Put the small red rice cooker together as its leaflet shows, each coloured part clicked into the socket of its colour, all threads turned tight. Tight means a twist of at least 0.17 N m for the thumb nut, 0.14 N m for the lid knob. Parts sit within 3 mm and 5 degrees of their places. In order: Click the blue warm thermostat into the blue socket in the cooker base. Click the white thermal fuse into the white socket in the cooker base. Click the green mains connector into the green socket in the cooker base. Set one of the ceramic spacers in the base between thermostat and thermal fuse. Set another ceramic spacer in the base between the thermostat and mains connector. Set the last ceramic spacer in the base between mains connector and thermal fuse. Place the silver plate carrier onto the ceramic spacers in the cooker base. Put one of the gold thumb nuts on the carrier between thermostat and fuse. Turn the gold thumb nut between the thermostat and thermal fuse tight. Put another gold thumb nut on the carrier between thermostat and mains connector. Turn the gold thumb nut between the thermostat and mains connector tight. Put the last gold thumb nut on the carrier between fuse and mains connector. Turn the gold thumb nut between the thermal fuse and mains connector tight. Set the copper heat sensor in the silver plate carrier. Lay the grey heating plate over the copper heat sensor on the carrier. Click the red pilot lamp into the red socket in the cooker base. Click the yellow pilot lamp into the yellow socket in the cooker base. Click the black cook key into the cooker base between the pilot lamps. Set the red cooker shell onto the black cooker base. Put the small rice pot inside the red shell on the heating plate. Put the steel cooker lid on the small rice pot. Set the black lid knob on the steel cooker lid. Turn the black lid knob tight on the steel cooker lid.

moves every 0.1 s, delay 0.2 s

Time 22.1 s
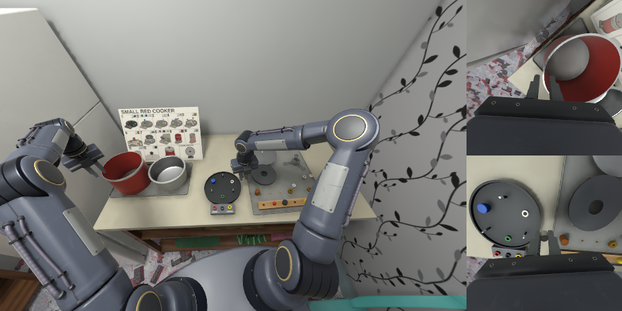C547 R509655357500600499595500530015e568557320 L356637350500600500567500574019e401561288 E486547

R482515506500494500500e487518518
R493513503
hold
R501500499
hold
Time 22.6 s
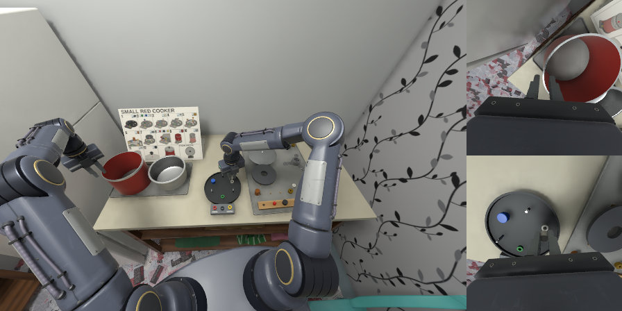C547 R497661361500600500591500542015e559565330 L356636350500600500567500574019e401561288 E486547

hold
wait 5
R501505500
R501511500
R501512500
R501510499
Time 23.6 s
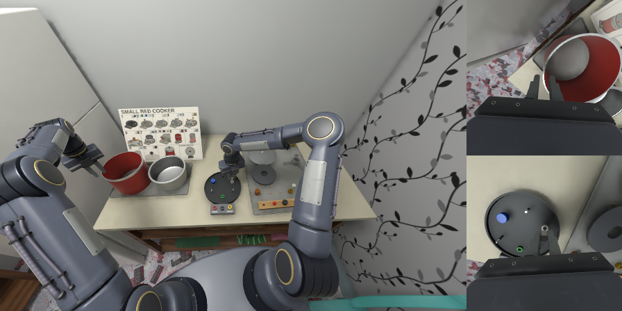C547 R497661361500600500591500542015e559565331 L356636350500600500567500574019e401561288 E486547

R501506499
R501503500
R501501500
R500501499
hold
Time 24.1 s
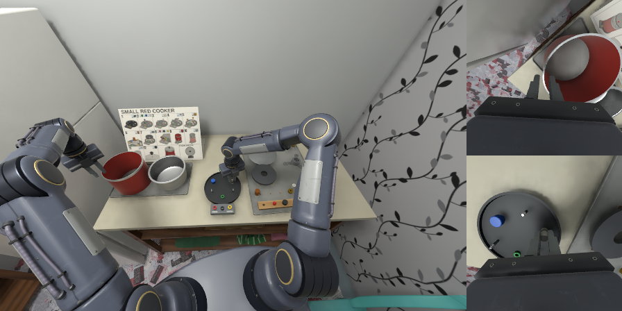C547 R498666361500600500591500542015e558567332 L356636350500600500567500574019e401561288 E486547

R501501499
hold
R501502499
R501505499
R501509499
R501512499
R501515500
R500510500
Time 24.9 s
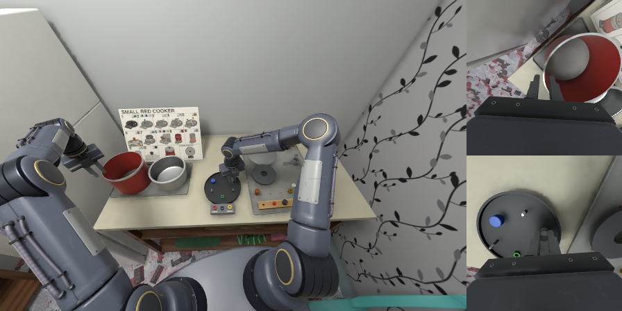C547 R498667362500600500591500542015e558567333 L356636350500600500567500574019e401561289 E486547

R500512500
hold
hold
R501508500
R501504499
